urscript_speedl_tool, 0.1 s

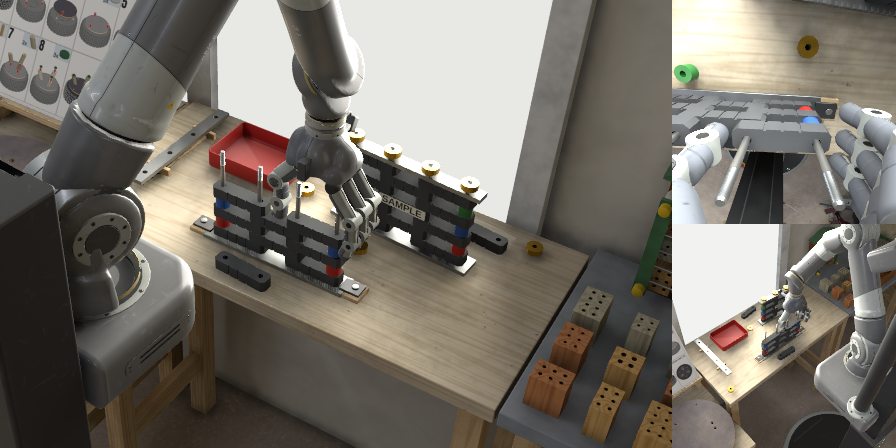R 33 1023 1247, 0 100 -2, 87 -1 -50, 115, tips 0 -72 176, 30 65 178, 0 66 178, -30 65 178. Base. Camera 1975, 4 63 77, 100 -6 0

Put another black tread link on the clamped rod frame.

speedl(in_tool([0.000, 0.000, 0.000, 0.00, 0.00, 0.00]), a=5)
rq_move(61)
set_thumb([0.000, 0.000, 0.000])
set_index([0.000, 0.000, 0.000])
set_middle([0.000, 0.000, 0.000])
set_ring([0.000, 0.000, 0.000])
set_base([0.000, 0.000, 0.00])
